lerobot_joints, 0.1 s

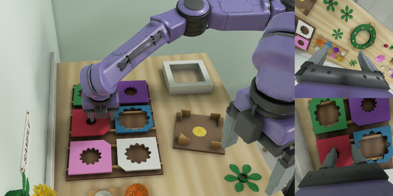R joints 90 33 78 53 -59 -117 -8, 620 -368 37, -15 -34 -93, -92 39 0, 47. L joints 144 6 36 64 9 -106 62, 561 107 314, 0 0 -100, 0 100 0, 94. Torso joints 675. Base. Camera 893 322 747, -40 -64 -66, -87 50 4
{"right_j1.pos": 89.9, "right_j2.pos": 32.7, "right_j3.pos": 77.7, "right_j4.pos": 52.8, "right_j5.pos": -59.3, "right_j6.pos": -117.0, "right_j7.pos": -7.5, "right_grip.pos": 50, "left_j1.pos": 143.9, "left_j2.pos": 5.6, "left_j3.pos": 35.5, "left_j4.pos": 64.4, "left_j5.pos": 9.5, "left_j6.pos": -105.9, "left_j7.pos": 62.2, "left_grip.pos": 100, "t1.pos": 675.4, "forward.pos": 0.0, "left.pos": 0.0, "turn_left.pos": 0.0}

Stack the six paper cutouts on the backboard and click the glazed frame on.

{"right_j1.pos": 89.3, "right_j2.pos": 32.7, "right_j3.pos": 78.0, "right_j4.pos": 52.9, "right_j5.pos": -60.0, "right_j6.pos": -116.5, "right_j7.pos": -7.5, "right_grip.pos": 50, "left_j1.pos": 143.8, "left_j2.pos": 5.6, "left_j3.pos": 35.6, "left_j4.pos": 64.4, "left_j5.pos": 9.5, "left_j6.pos": -105.9, "left_j7.pos": 62.2, "left_grip.pos": 100, "t1.pos": 675.5, "forward.pos": 0.0, "left.pos": 0.0, "turn_left.pos": 0.0}
